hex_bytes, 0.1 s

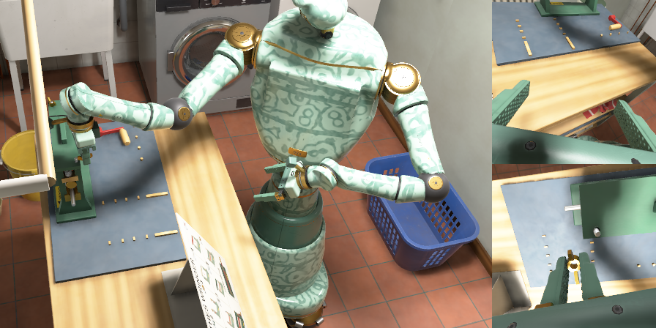R -335 1248 1202, 0 100 0, -39 0 92, 15. L 177 1349 1237, -81 53 25, 29 -1 96, 110. Base. Camera 1532, 7 71 70, 100 -9 0

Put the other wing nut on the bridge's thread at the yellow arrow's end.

800883820800800800FFF800800800800800800000800800800
